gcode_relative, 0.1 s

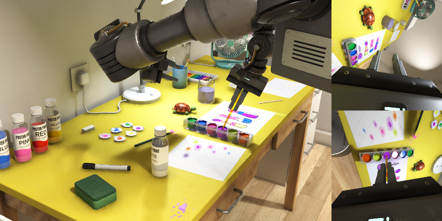R 429 -31 110, 29 19 -94, 79 51 34, 6. L 626 54 178, 5 -88 -47, 27 -44 86, 33. Camera -398 806 591, 75 -53 -40, -57 -82 1

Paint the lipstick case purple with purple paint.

T1 G91 G1 X3.0 Y-6.5 Z7.8 A0.0 B0.0 C-0.2 S0.5
